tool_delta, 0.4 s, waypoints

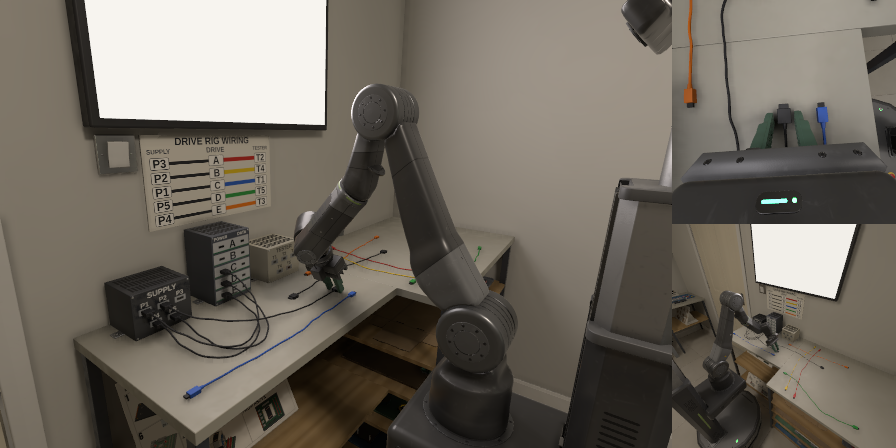R 5 444 1005, 29 86 41, 81 0 -58, 29. Base. Camera 459, 0 25 97, 100 -2 0

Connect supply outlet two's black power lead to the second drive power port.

R500500501500500500471 B500500500
